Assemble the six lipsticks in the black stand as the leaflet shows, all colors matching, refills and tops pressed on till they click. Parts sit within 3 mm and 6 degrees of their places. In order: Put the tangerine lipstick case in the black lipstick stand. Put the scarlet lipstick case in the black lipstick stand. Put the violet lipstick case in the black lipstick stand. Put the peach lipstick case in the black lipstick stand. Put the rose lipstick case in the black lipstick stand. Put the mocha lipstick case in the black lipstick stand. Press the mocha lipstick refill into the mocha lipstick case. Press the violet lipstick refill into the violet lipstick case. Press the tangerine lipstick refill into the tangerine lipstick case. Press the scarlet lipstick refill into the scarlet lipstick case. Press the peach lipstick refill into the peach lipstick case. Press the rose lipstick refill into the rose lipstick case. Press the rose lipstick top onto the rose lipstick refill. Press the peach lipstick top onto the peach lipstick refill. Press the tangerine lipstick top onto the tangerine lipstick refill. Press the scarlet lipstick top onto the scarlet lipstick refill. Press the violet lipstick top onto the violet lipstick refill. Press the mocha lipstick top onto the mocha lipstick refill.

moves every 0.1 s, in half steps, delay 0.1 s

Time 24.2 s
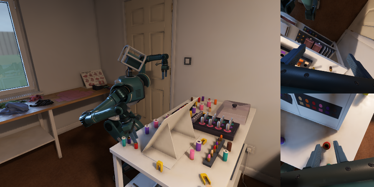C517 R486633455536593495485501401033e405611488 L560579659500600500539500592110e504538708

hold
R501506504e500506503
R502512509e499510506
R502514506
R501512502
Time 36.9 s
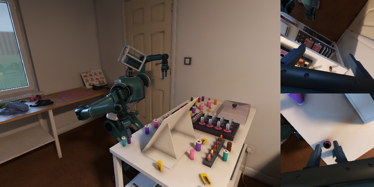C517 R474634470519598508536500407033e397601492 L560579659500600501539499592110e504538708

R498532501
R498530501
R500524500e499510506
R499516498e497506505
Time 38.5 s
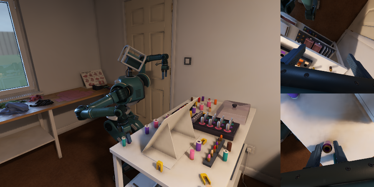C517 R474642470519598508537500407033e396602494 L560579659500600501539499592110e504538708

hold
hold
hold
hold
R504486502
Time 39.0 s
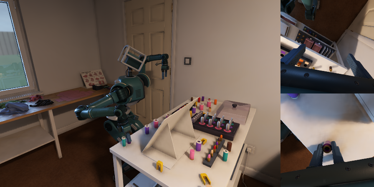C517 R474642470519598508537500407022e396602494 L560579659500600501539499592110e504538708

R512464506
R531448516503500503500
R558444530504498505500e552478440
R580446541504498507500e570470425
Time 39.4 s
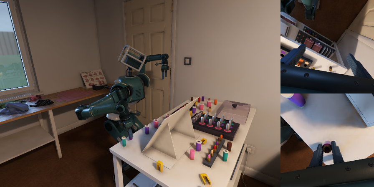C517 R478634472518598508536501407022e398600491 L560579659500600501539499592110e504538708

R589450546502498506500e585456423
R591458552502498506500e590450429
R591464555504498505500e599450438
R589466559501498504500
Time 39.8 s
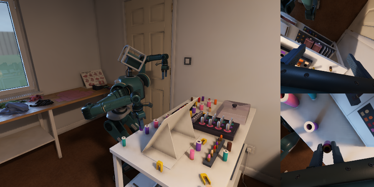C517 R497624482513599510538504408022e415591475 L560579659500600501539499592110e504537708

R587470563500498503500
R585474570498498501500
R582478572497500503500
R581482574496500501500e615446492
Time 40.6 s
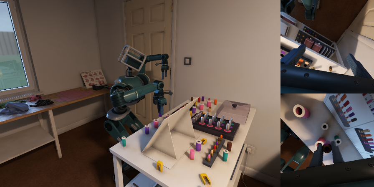C517 R533615511510599506538502408022e463570466 L560579659500600501539499592110e504538708

R582496578
R582502578502500496500
R583506579502500493500
R581508581502500493500e588486554
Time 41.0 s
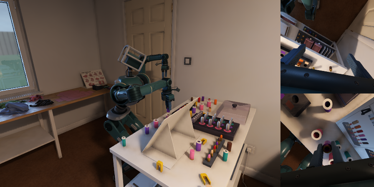C517 R550615528512599506538501407022e486564474 L560579659500600501539499592110e504538708

R577510582501500494500e582486560
R575512583501500494500
R575518583502502493500
R573522583
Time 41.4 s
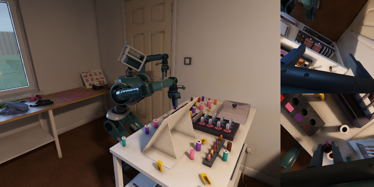C517 R566617545515599506537500407022e505562486 L560579659500600501539499592110e504538708

R570526582502502496500
R567530582502502496500
R562536576501500494500
R548540556501500494500
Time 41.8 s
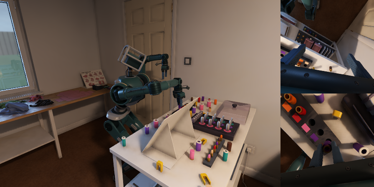C517 R581623563517598507536500407022e519565503 L560579659500600501539499592110e504538708

R528544531
R513534510
R504516499
hold
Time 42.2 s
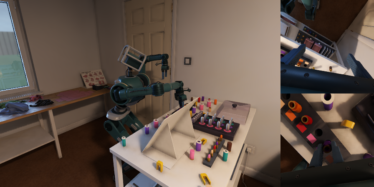C517 R586630569519598507536500407022e525570511 L560579659500600501539499592110e504538708

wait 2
R500500500
hold
R498504501
R497506500
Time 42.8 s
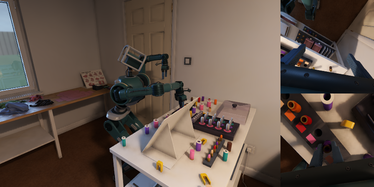C517 R586631569519598507536500407022e525570511 L560579659500600500539500592110e504538708

R497510500
R499510498
R500510500
R500510500
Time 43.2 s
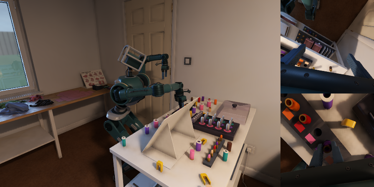C517 R586633569519598507536500407022e525571511 L560579659500600500539500592110e504538708

R500510500
R500510500
R500510500
R500512500
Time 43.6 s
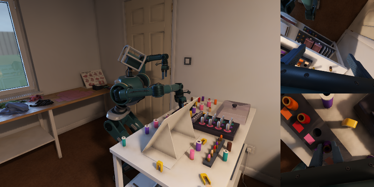C517 R586635569519598507536500407022e525572511 L560579659500600500539500592110e504538708

R500512500
R500510500
R500510500
R500510500
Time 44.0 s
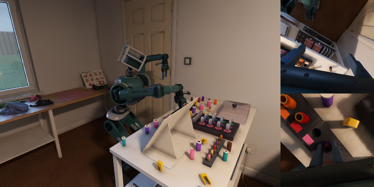C517 R586637569519598507536500407022e525573511 L560579659500600500539499592110e504538708

hold
hold
R500504500500500500511 L500500500500500500460
L500500500500500500460
L500500500500500500460
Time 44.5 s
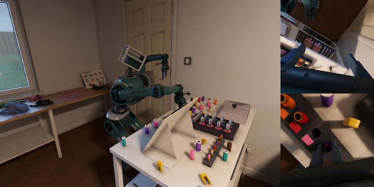C517 R586638569519598507536499407025e525573511 L560579659500600500539499592105e504538708

L500500500500500500460
L500500500500500500460
L500500500500500500460
L500500500500500500463
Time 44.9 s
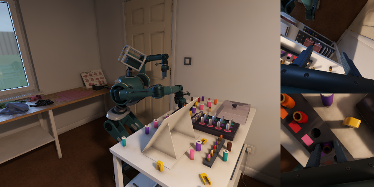C517 R586638569519598507536499407033e526574511 L560579659500600500539499592069e503538708

hold
hold
hold
hold
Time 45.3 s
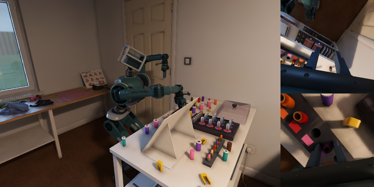C517 R586638569519598507536500407033e526573511 L560579659500600500539499592033e503538708

hold
Le507506505
Le517518512
Le524526517
R500496500 L504500499499502498500e524528517
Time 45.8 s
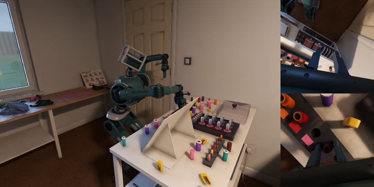C517 R586638569520598507536500407033e526573511 L560579659500600501539499592032e505539709

R500482500 L518496500498514491500e514518511
R499466498 L535494502496526485500e513518510
R492452494500502500500 L552492504494538477500
R482448484500504500500 L564492502492546471500
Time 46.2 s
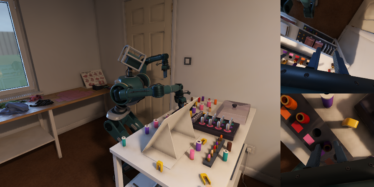C517 R586635569520598507536500407033e525572511 L563578660506600499547499588032e509544712

R461456465500510500500e469462458 L570492500490550469500
R437470445501514502500 L571494496490552469500
R424486433501516502500 L573496495491550466500
R421496428498518501500 L575498491489548465500
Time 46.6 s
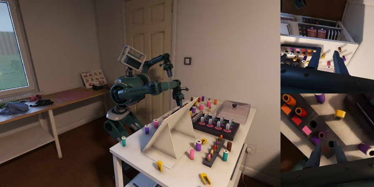C517 R578625562520598506530500405033e519565502 L578577660524596486574491567032e516555716

R419502426498520501500 L576504489491548464500
R418504428500520500500 L578510485492546462500
R417504426501520502500 L580514478496546460500
R419504426500520503500 L584516473497546461500
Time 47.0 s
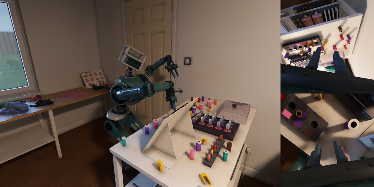C517 R561625547521598504517500401033e505563486 L594578658540586468588474539032e525570719

R423504431500518503500e419500448 L587522468500546462500e554570484
R429502439498514501500 L591528462502546465500
R445502452498508501500 L590532452506544469500e585584449
R462504466498506501500 L590536442514544476500e592564430
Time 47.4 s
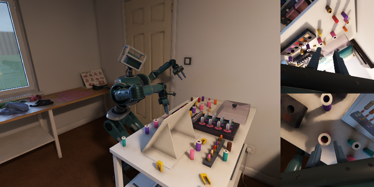C517 R544625533521598501504500400033e487563474 L612582652548574452586450510032e538588714

R480502482 L584540439523540484500e592544417
L579542433531538490500
L574540429538536492500
L566538426545534495500
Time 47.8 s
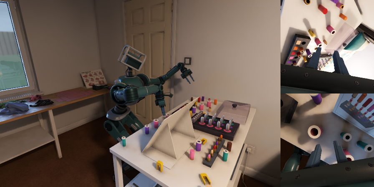C517 R539626529521598500502500400033e481564471 L630591640541575448578441476032e558598697

L559538424549532494500
L552534421551532492500
L545532419551530487500
L538528417551530484500
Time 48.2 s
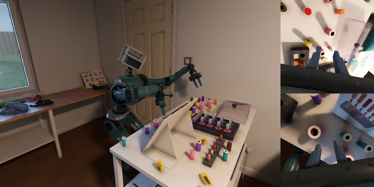C517 R539626529521598500502499400033e481564471 L643599623533588466565453440032e572593674

L532526412549530481500
L529526409548530476500
L525530407545530473500
L521534405543530473500
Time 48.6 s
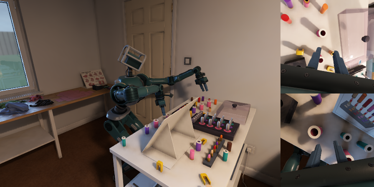C517 R539626529521598500502499400033e481564472 L650605605540591490542472414032e577588654

L517542406540530473500
L514554413534528472500
L510568433525522477500
L506574454516516485500
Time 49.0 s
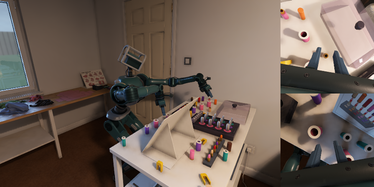C517 R539626529521598500502500400033e481564471 L654614585556583505519493402032e577589637

L502568477508510494500
L501550492503504497500
L500526500
L499510498
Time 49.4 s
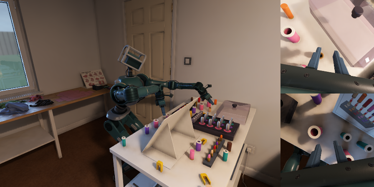C517 R539626529521598500502500400033e481564471 L655626579562578507511500401032e576595634

hold
hold
L499504508
L498506517
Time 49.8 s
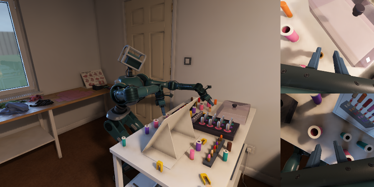C517 R539626529521598500502500400033e481564471 L655629579563578507510500401032e576596634

L498508520
L498508517
L499514511
L501520504
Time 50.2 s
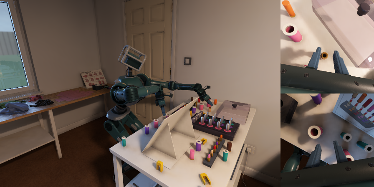C517 R539626529521598500502500400033e481564471 L654630582563578507511500401032e576598638

L500530500
L500536500
L500538500
L500532500
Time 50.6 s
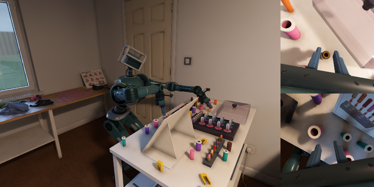C517 R539626529521598500502500400033e481564471 L655637583563578507511500401032e576600638

L499522498
L499514498
L500508500
hold
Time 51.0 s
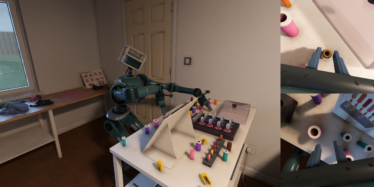C517 R539626529521598500502500400033e481564471 L654641583563578507511500401032e575603638

hold
hold
L500500500498500501480
hold
L500500500500500500500
